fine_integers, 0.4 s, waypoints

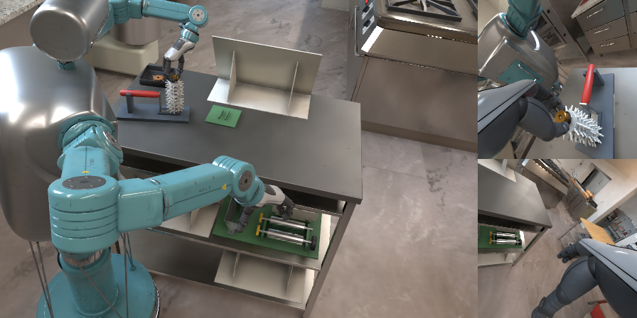R 386 -442 197, 0 0 -100, 100 0 0, 96, tips 15 -12 123, 21 106 124, 4 106 125. L 444 280 176, 0 -2 -100, 93 37 -1, 18, tips 15 -31 124, 24 -64 125, 6 -64 125. Base. Camera 2 -919 904, 40 64 -66, 88 -46 9
38606,-44200,19651,22210,22217,-18,9600,1502,-1200,12308,2122,10562,12426,404,10632,12533,44415,28038,17625,17583,25956,-226,1775,1484,-3085,12369,2415,-6369,12483,599,-6351,12492,0,0,0

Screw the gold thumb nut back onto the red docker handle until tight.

38576,-44201,19756,22206,22220,-2,9600,1500,-1198,12309,2123,10560,12426,403,10630,12534,44415,28038,17625,25214,18740,7,324,1472,-4138,12075,2264,-5858,12323,597,-5918,12288,-23,9,2
